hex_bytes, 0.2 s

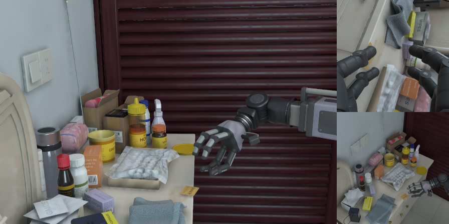R 92 423 1004, -69 46 -56, -36 -89 -28, 45, tips 18 -31 146, 18 31 146, -18 31 147, -18 -30 147. Camera 1069, -1 27 96, 100 2 0

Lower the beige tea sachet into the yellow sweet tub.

8007388677C78017FFA4C800800800800800800800800800800800800
